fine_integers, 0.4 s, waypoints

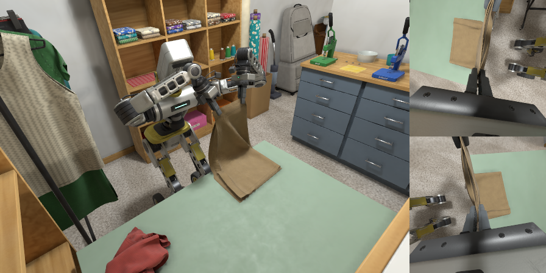R 393 24 1041, 28 35 -89, 95 1 31, 6. L 390 170 1040, 29 -34 -89, -95 0 -31, 5. Base. Camera 1078 -520 1523, -68 46 -57, 60 80 -7
39350,2389,104056,-20658,-22175,-7142,637,39002,16996,104037,20913,-21984,7136,523,0,0,0

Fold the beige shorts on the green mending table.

44310,2537,103832,-20575,-21818,-6246,582,43879,17242,103816,20863,-21559,6257,442,-1,-1,0
